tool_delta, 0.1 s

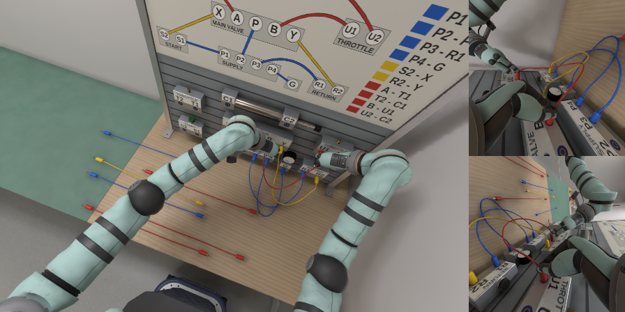R 335 567 328, 16 83 53, -97 5 22, 0, tips 15 36 105, 15 42 105, 5 38 54. L 175 612 384, 12 83 54, -95 -5 29, 0, tips 14 -33 105, 14 -44 106, 5 -37 53. Base. Camera 809, 9 86 50, 99 -11 0

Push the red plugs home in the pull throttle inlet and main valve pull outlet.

R496499507500500500500t501528485i504473484m500500499 L495501508500500500500t503470485i506528484m500500500 B500500500
